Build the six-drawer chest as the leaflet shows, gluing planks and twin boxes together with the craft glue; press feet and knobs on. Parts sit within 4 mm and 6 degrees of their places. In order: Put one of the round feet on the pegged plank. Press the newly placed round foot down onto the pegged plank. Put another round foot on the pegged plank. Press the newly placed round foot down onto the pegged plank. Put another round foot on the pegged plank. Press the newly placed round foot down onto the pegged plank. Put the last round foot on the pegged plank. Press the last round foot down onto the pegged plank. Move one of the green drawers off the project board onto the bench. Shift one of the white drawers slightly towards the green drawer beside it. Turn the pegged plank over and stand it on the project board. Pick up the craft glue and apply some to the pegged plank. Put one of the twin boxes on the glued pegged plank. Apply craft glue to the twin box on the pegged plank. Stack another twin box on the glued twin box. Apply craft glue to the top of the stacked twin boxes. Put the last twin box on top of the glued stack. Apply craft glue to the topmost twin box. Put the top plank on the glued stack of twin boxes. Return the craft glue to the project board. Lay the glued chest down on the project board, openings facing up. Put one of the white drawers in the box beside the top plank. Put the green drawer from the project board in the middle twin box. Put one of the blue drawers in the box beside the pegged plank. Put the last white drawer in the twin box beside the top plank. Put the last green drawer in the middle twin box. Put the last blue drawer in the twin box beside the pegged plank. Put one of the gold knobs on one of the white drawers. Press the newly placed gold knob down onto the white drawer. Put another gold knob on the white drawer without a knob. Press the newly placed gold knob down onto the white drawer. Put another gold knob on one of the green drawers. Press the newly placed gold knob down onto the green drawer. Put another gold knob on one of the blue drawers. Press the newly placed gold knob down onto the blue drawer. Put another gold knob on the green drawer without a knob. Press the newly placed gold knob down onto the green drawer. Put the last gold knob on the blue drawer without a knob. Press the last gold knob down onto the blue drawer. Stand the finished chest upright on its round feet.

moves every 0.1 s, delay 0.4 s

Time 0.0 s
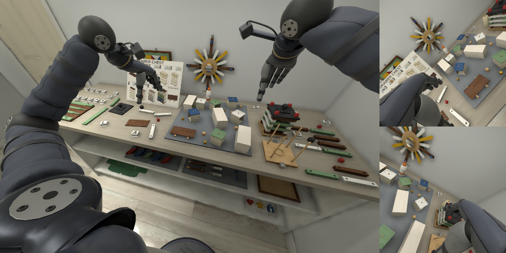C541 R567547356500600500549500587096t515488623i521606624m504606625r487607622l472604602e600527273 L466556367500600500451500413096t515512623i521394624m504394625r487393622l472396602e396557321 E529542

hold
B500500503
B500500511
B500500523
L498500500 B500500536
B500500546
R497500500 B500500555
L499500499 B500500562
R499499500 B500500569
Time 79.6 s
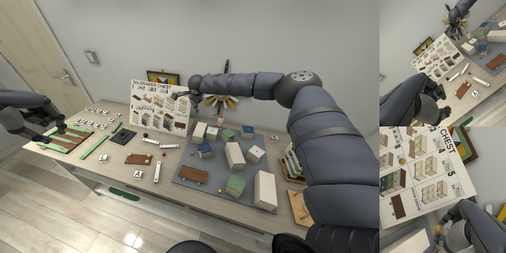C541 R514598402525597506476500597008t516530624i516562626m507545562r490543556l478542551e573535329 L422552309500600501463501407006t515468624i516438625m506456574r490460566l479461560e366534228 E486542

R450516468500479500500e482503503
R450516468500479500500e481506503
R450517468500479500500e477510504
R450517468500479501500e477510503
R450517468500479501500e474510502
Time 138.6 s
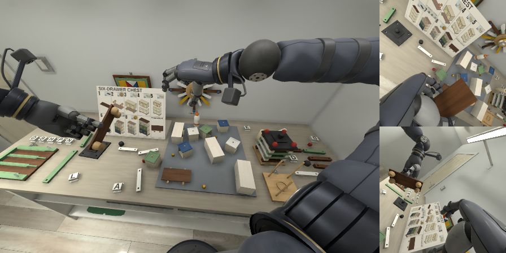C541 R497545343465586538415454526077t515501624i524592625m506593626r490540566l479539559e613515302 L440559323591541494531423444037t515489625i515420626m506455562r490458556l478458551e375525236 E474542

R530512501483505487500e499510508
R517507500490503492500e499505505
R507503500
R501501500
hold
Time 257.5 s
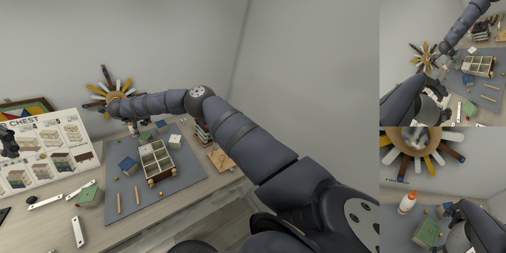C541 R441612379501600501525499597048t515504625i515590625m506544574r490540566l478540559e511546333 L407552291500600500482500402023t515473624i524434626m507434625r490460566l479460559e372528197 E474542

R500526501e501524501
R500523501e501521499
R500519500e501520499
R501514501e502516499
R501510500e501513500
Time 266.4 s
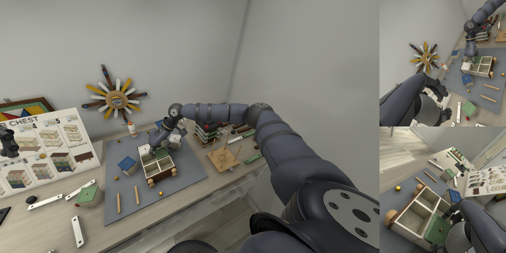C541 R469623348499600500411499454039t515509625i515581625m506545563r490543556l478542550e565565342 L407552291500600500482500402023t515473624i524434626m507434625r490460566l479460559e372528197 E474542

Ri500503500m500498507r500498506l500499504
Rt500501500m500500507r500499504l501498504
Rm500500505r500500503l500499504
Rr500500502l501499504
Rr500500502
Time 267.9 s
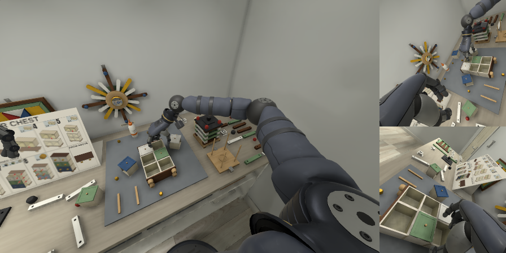C541 R467615358499600500403499476046t515505625i515589625m506543574r490540565l478539559e565561342 L407552291500600500482500402023t515473624i524434626m507434625r490460566l479460559e372529197 E474542

R491497551501537500500e474487502
R491497550501536500500e469487501
R491496549501534500500e465491499
R492497541501529500500
R494498529501521500500
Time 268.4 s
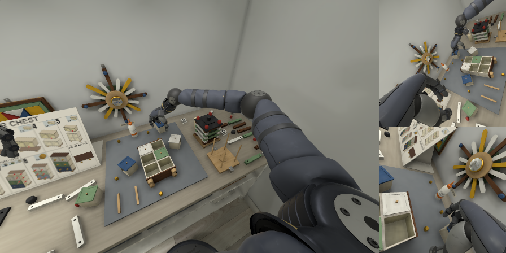C541 R463613383499600500406499535047t515505625i515589625m506543574r490540566l478539559e559554343 L407552291500600500482500402023t515473624i524434626m507434625r490460566l479460559e372528197 E474542

R497500516501512500500
R500501506501505500500
hold
hold
hold
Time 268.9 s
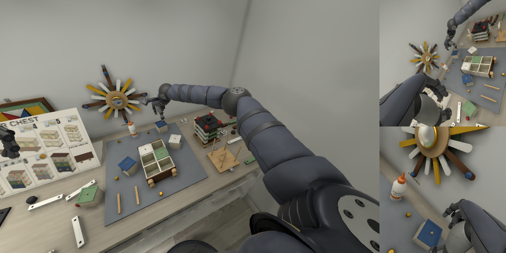C541 R459612406499600501441499581047t515505625i515589625m506544574r490540566l478539559e542551343 L407552291500600500482500402023t515473624i524434626m507434625r490460566l479460559e372529197 E474542

R500511500
R500522500
R500526500
R500523501
R500519500
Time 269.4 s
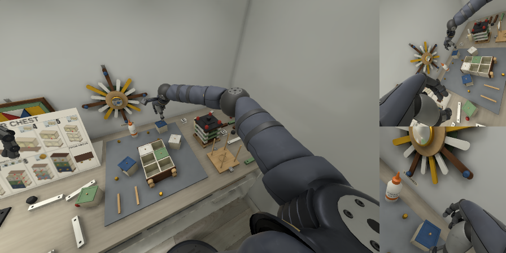C541 R459612407499600501443498582047t515505625i515589625m506544574r490540566l478539559e540552343 L407552291500600500482500402023t515473624i524434626m507434625r490460566l479460559e372529197 E474542

R500515500
R500508500
hold
hold
Rt500503500i500496500
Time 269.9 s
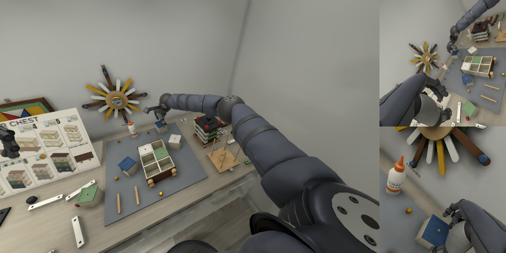C541 R459624407499600501443498582047t515505625i515589625m506544574r490540566l478539559e539558342 L407552291500600500482500402023t515473624i524434626m507434625r490460566l479460559e372529197 E474542

Rt500504500i500495500
Ri500495500
R500500500t500504500i500495500
Ri500495500
Rt500503500i500495500
Rt500503500i500495500
Ri500497500
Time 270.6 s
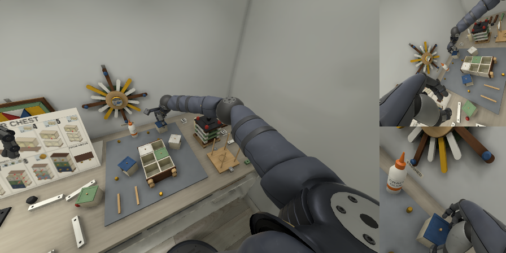C541 R459626407499600502443498582042t515507625i515585625m506544574r490540566l478539559e538559342 L407552291500600500482500402023t515473624i524434626m507434625r490460566l479460559e372529197 E474542

Rt500508499i501492499m500500498r500501498l501500498
Rt501513499i502488499m500500497r500500497
Rm500500497r500500497l501500497
Rt501514499i501486498m500500497r500500497
Rm500500497r500500497l501500497
Rm500500497r500500497
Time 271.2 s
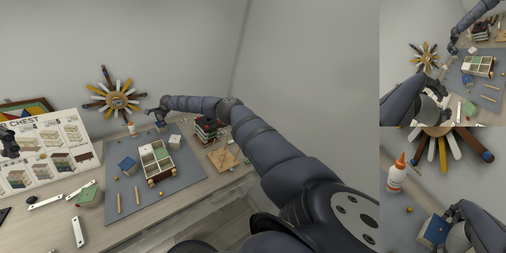C541 R459626407499600502443498582036t515511624i515579625m506544573r490540564l479539558e538559342 L407552291500600500482500402023t515473624i524434626m507434625r490460566l479460559e372529197 E474542

hold
R500498500m500500497r500501497l500500498
R499487498e502490501
R498475495e504482502
R496471488502501499500t501515499m500501497r500501498l500501499
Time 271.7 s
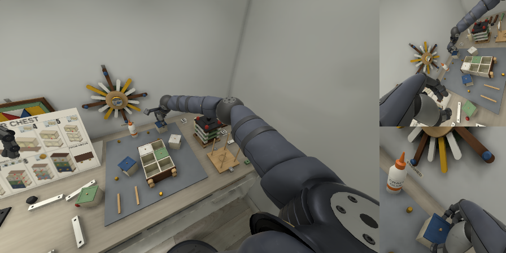C541 R459626407499600502443498582035t515511624i515579625m506544568r490540560l480539554e538559342 L407552291500600500482500402023t515473624i524434626m507434625r490460566l479460559e372529197 E474542

R494474479503502499500
R493477472503502499500
R494479468503502499500r499501499l500501499
R495482464503502499500
R497484461503502499500e506481499
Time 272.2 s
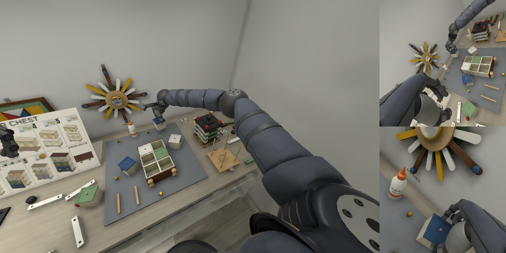C541 R457616404499600503443497582036t515511625i515579625m506544564r490541557l479540552e540553343 L407552291500600500482500402023t515473624i524434626m507434625r490460566l479460559e372528197 E474542

R499487460503502499500e506481498
R500490460502502499500
R501493460502502499500
R502494460502502499500
R504495456502502499500e498489498
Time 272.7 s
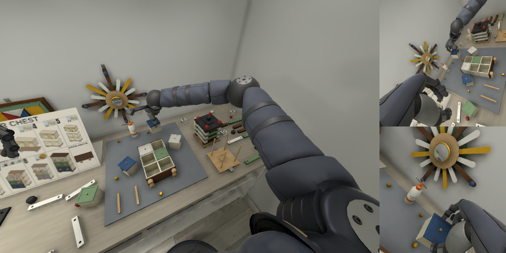C541 R455606385501599510447492584036t516511625i515579625m506545563r490542556l478541551e545543343 L407552291500600500482500402023t515473624i524434626m507434625r490460566l479460559e372529197 E474542

R504495452502502499500e494488497
R505497454502502499500e494492498
R506499457e493495498
R507500453501501499500e488494497
R509502446502502499500e481494496
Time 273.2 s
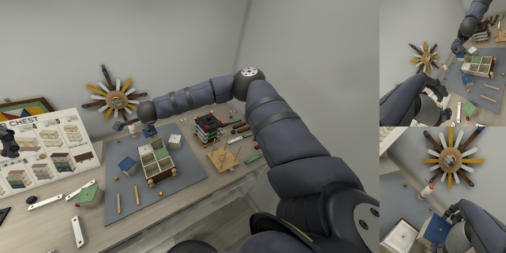C541 R456602362503599515450489586036t516511625i515579625m506545563r490542556l478541551e546537342 L407552291500600500482500402023t515473624i524434626m507434625r490460566l479460559e372529197 E474542

R509505446503502499500e475498495
R507509453e474502495
R504515471501501499500
R502517488
R501512497
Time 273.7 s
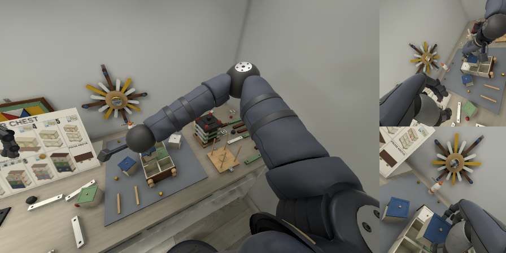C541 R460602336504598519453485587036t516511625i515579625m506545563r490542556l478541551e540533340 L407552291500600500482500402023t515473624i524434626m507434625r490460566l479460559e372528197 E474542

hold
hold
hold
R500500500
R501501501500500499500
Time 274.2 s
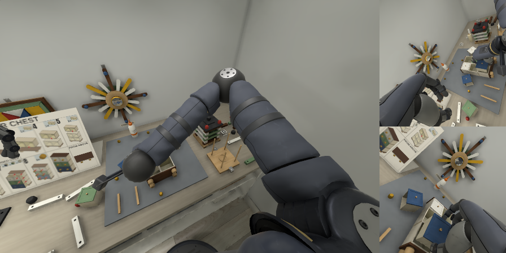C541 R461608325505598520454484587036t516511625i515579625m506545563r490542556l478541551e531536339 L407552291500600500482500402023t515473624i524434626m507434625r490460566l479460559e372529197 E474542

R501501501500500498500
R501503500
R500504500
R500505499499500500500
R499503497498500501500
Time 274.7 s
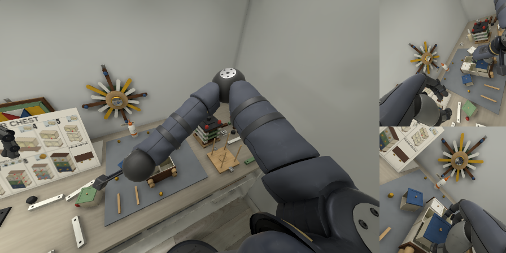C541 R461608326506598520453485587036t516511625i515579625m506545563r490542556l478541551e531536339 L407552291500600500482500402023t515473624i524434626m507434625r490460566l479460559e372529197 E474542

R500503497497500501500
R501503500496500502500
R501504503495500502500
R502504504494500502500
R502504505494500502500
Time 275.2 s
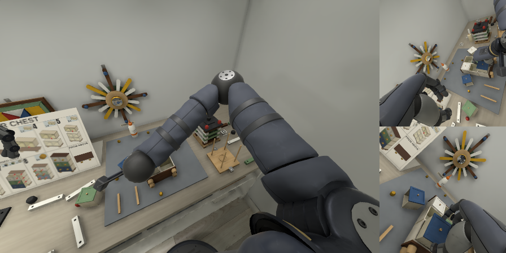C541 R461610325506598518453487587036t516511625i515579625m506545563r490542556l478541551e531537339 L407552291500600500482500402023t515473624i524434626m507434625r490460566l479460559e372529197 E474542

R502504505494500502500
R501504504495500501500
R501504504495500501500t500514498r500501500l500501500
R501505503496500501500
R501505502498500501500
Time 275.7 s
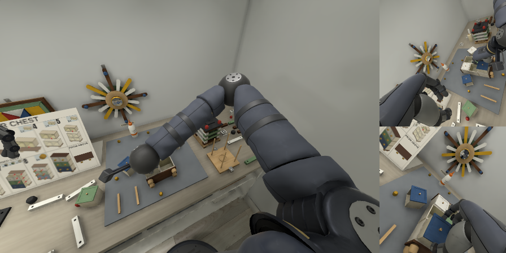C541 R462613326503600509454494588036t516511625i515579625m506545563r490542556l478541551e536540341 L407552291500600500482500402023t515473624i524434626m507434625r490460566l479460559e372529197 E474542

R501506500
R500506500e499500500
R500506500
R500505500
R500505500
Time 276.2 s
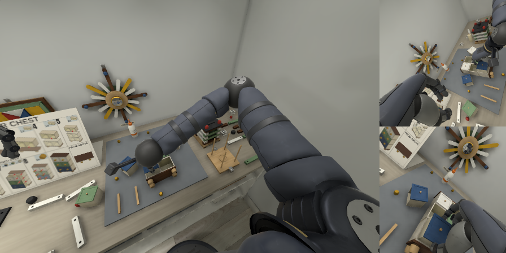C541 R462615328501600502454499589036t515511624i515579625m506545563r490543556l478542551e541542342 L407552291500600500482500402023t515473624i524434626m507434625r490460566l479460559e372529197 E474542

R500505500
R500506500
R500506500
R500506500
R500505500
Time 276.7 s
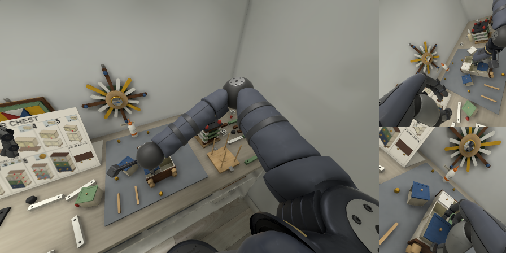C541 R462618328501600502454499589036t515511624i515579625m506545563r490543556l478542551e540543342 L407552291500600500482500402023t515473624i524434626m507434625r490460566l479460559e372528197 E474542

R501505500
R501505500
R500504500
R500502500t500513499i501488499
Rt500506500i500494500
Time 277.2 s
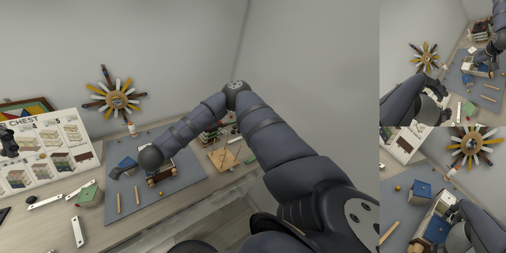C541 R462621328501600502454499589036t515511624i515579625m506545563r490543556l478542551e540545342 L407552291500600500482500402023t515473624i524434626m507434625r490460566l479460559e372528197 E474542

Rt500499500i500501500
Rt500498500i500501500
Rt500497500i500503500
Rt500496500i500503500
Rt500495500i500506500m500499504r500498502l500499501
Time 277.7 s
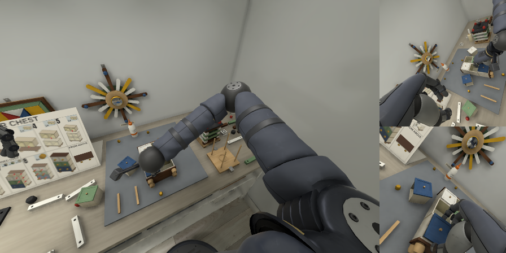C541 R462623328501600502454499589036t515511624i515580626m506545563r490543556l478542551e540547343 L407552291500600500482500402023t515473624i524434626m507434625r490460566l479460559e372528197 E474542

Ri500504500m500500506r500497504l501498505
Rm500500506r500498506l500499503
Rt500501500m500500506l501498504
Rt500502500m500499505r500500502l501498503
Rm500499504r500500502l501499503
Rm500500502r500500502
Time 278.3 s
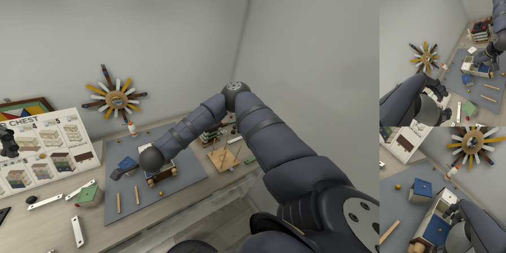C541 R462623328501600502454499589044t515506624i515586626m506544565r490542557l478541552e540547343 L407552291500600500482500402023t515473624i524434626m507434625r490460566l479460559e372528197 E474542

Rr500500502l500500502
R501492501r500500502
R502481503500501500500t500498500i500503500r500500502l500500501
R507478515500506500500e511484500
R514482531500512500500e517486500
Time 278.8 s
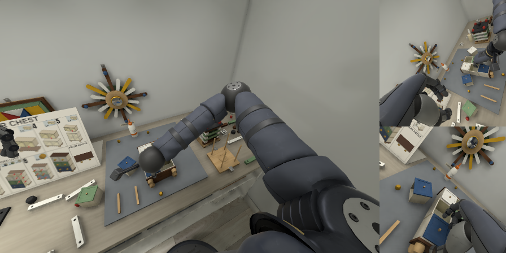C541 R462623328501600502454499589044t515506624i515586626m506543574r490540563l479539558e540547343 L407552291500600500482500402023t515473624i524434626m507434625r490460566l479460559e372528197 E474542

R520488543500517500500e523492501
R523494550500520501500t500499500e524499501
R524496553500522501500e523500501
R524496553500522500500e517499500
R523495550500521500500
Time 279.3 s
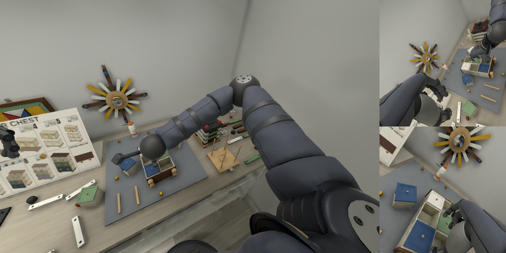C541 R467615337501600502465498594047t515505624i515589626m506544574r490540566l478539559e545542343 L407552291500600500482500402023t515473624i524434626m507434625r490460566l479460559e372528197 E474542

R521496547501519500500
R517497537501515500500
R512499525500510500500
R506499513500505500500
R502499505501502500500
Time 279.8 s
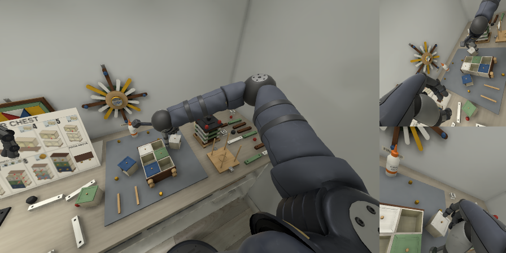C541 R479612364501600501504499600047t515504624i515589626m506544574r490540566l478539559e556541343 L407552291500600500482500402023t515473624i524434626m507434625r490460566l479460559e372528197 E474542

hold
hold
R500511499
R500522500e497508501
R500526500
